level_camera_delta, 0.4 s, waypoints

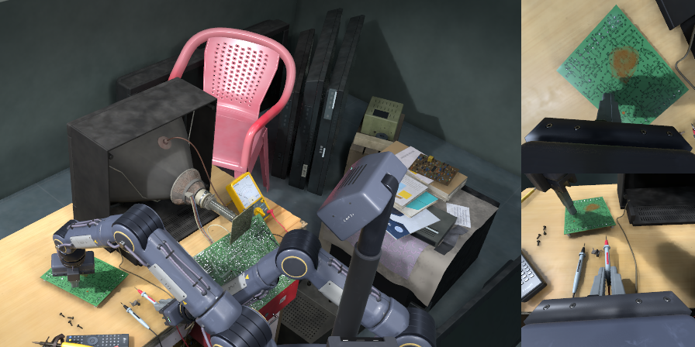R -120 1426 1267, -62 59 52, 62 -4 78, 9. L -370 1429 1330, -5 98 20, 98 0 22, 0. Camera 1457, 7 59 80, 99 -11 0

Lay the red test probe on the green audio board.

R440460520500500500491 L500504500500500499500
